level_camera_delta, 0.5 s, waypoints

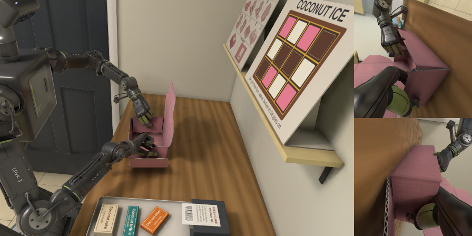R -27 659 808, 85 49 19, -16 -10 98, 0, tips 15 36 125, 23 48 123, 7 49 123, -10 43 56, -22 42 51. L -69 653 1017, 62 78 7, -10 0 99, 19, tips 14 -32 123, 24 -68 125, 7 -64 125, -10 -43 57, -22 -41 51. Base. Camera 706, 5 51 86, 100 -10 0

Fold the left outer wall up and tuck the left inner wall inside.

R500508499500500498501t509533484i497489494m498486492r500500500l501500501 L499520506500500500481t504478493i498515496m499517493r500501502l501501501 B500500500
